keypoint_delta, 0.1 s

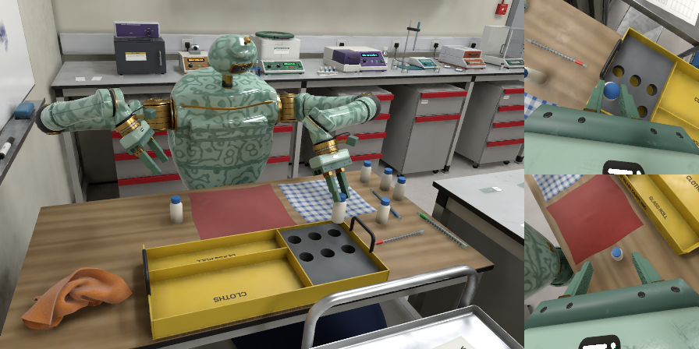R -270 477 1004, 57 82 -1, -3 1 -100, 71. L 240 509 919, 33 82 -46, -81 0 -58, 26. Base. Camera 1462, 2 44 90, 100 -5 0

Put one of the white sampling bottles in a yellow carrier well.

R500500500 L488505474523499510508499514
